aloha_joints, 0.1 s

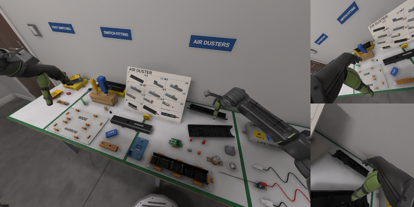R joints 53 47 -54 92 35 -75 56, 584 -311 127, 1 -1 -100, 95 -33 1, 96, tips 15 -12 123, 23 106 124, 6 106 125, -10 40 66, -21 39 60. L joints 2 100 17 116 90 -70 31, 422 393 356, 0 0 -100, -100 0 0, 96, tips 15 12 123, 21 -106 124, 4 -106 125, -13 -107 122, -28 -104 102. Torso joints 463. Base. Camera 104 7 635, 71 5 -70, 7 -100 0
[0.030, 1.751, 0.304, 2.024, 1.566, -1.220, 0.536, 1.00, 0.015, 0.012, 0.123, 0.021, -0.106, 0.124, 0.004, -0.106, 0.125, -0.013, -0.107, 0.122, -0.028, -0.104, 0.102, 0.921, 0.828, -0.936, 1.603, 0.610, -1.313, 0.977, 1.00, 0.015, -0.012, 0.123, 0.023, 0.106, 0.124, 0.006, 0.106, 0.125, -0.010, 0.040, 0.066, -0.021, 0.039, 0.060, 0.463, 0.000, 0.000, 0.000]

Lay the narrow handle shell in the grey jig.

[0.029, 1.752, 0.304, 2.023, 1.566, -1.218, 0.536, 1.00, 0.015, 0.012, 0.123, 0.021, -0.106, 0.124, 0.004, -0.106, 0.125, -0.013, -0.107, 0.122, -0.028, -0.104, 0.102, 0.925, 0.816, -0.937, 1.579, 0.608, -1.303, 0.968, 1.00, 0.015, -0.010, 0.124, 0.023, 0.102, 0.125, 0.006, 0.104, 0.125, -0.010, 0.041, 0.066, -0.021, 0.039, 0.060, 0.463, 0.000, 0.000, 0.000]
